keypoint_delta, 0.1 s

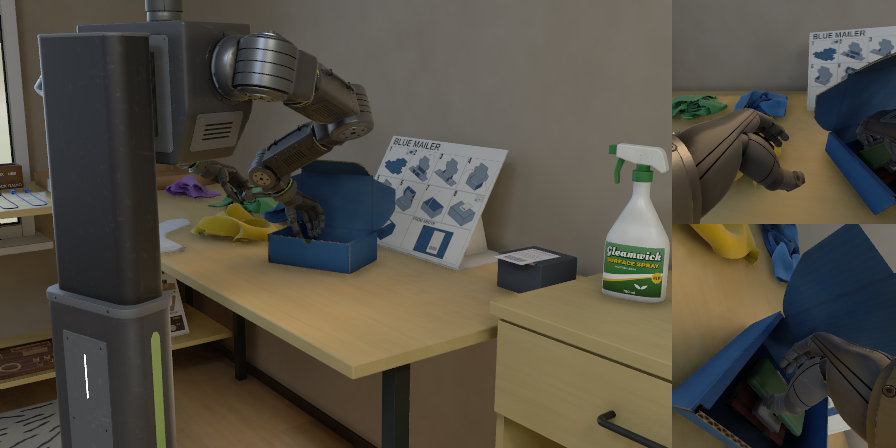R -72 416 1796, 30 94 -16, 47 0 88, 41, tips 13 11 105, 17 64 106, 4 65 105, -11 61 102, -24 60 92. L -238 339 1890, 54 80 -25, -47 4 -88, 45, tips 13 -11 105, 18 -68 105, 3 -68 106, -10 -69 102, -23 -69 92. Base. Camera 478, 0 21 98, 100 0 0

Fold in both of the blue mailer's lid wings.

R522450488478505498488506517t500496500i500506500m500506500r500509501l500513500 L496517521553451489541451484t500499500i501500500m500500500r500500500 B500500500
